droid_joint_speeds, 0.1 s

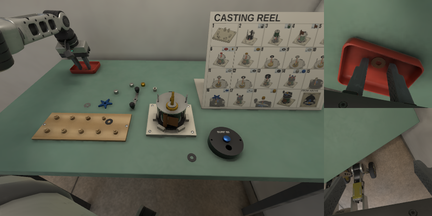R joints 130 64 -103 95 -71 112 -148, 400 -357 1075, 0 0 -100, 0 -100 0, 110. L joints 98 56 -112 37 103 -70 8, 539 601 875, 22 11 -97, -47 88 0, 31. Torso joints 328. Base. Head 22 45. Camera 116 30 1203, 65 26 -71, 37 -93 0

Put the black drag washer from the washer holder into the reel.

[0.00, 0.00, 0.00, 0.00, 0.00, 0.00, 0.00, 0.00, 0.62, 0.24, -0.07, 0.74, -0.40, -0.50, 0.76, 0.72, 0.000, 0.000, 0.000, 0.00, 0.00, 0.00]
